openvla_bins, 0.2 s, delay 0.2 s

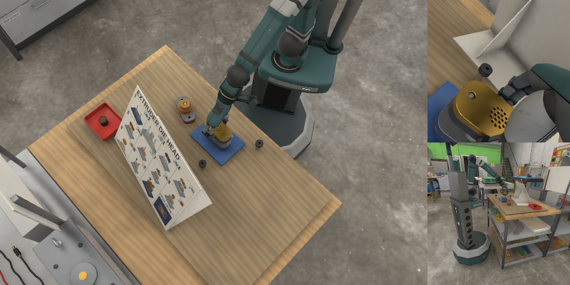R 15 -50 1346, 3 42 91, -72 64 -27, 49, tips 15 15 125, 21 79 125, 4 80 125. Base. Camera 2137, 1 -39 -92

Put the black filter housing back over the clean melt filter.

130 128 129 128 128 126 92 128 128 128 128 128 128 128 128 128 128 128 128
